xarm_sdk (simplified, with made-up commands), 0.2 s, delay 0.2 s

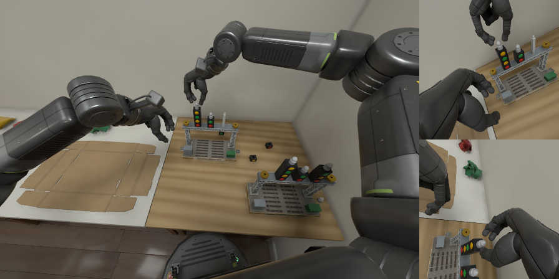R 554 -58 278, 0 0 -100, 70 72 0, 20, tips 15 29 124, 24 64 126, 6 63 125, -10 41 57, -22 41 53. L 445 55 238, -8 -25 -97, -97 26 2, 36, tips 15 -21 124, 24 -72 126, 7 -72 125, -10 -40 66, -21 -39 60. Base. Head -11 46. Camera 107 -15 583, 63 -13 -76, -19 -98 1
right.set_servo_cartesian([554.4, -58.3, 278.5, 179.8, -0.1, 135.6])
right.set_gripper_position(176)
right.move_thumb(14.6, 28.6, 124.4)
right.move_index(24.2, 63.8, 125.8)
right.move_middle(5.7, 63.2, 125.0)
right.move_ring(-9.9, 40.8, 57.3)
right.move_little(-22.0, 40.6, 52.6)
left.set_servo_cartesian([445.3, 54.6, 238.2, 179.1, -15.0, -104.6])
left.set_gripper_position(319)
left.move_thumb(14.6, -21.2, 123.9)
left.move_index(23.7, -72.2, 125.5)
left.move_middle(6.6, -72.2, 125.4)
left.move_ring(-9.8, -40.4, 66.3)
left.move_little(-21.0, -38.8, 59.7)
base.move(0.0, 0.0, 0.0)
head.move(-11.0, 45.6)

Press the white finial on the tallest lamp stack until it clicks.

right.set_servo_cartesian([554.3, -58.9, 339.9, 179.8, -0.1, 135.6])
right.set_gripper_position(203)
right.move_thumb(14.6, 28.0, 124.4)
right.move_index(23.7, 66.2, 125.9)
right.move_middle(5.7, 65.5, 125.0)
right.move_ring(-9.9, 41.3, 64.7)
right.move_little(-21.7, 39.8, 57.9)
left.set_servo_cartesian([445.0, 54.8, 238.4, 179.1, -15.0, -104.6])
left.set_gripper_position(321)
left.move_thumb(14.7, -21.1, 123.9)
left.move_index(23.7, -72.8, 125.5)
left.move_middle(6.5, -72.9, 125.4)
left.move_ring(-9.8, -39.7, 66.1)
left.move_little(-21.6, -38.7, 59.6)
base.move(-0.1, 0.0, 0.0)
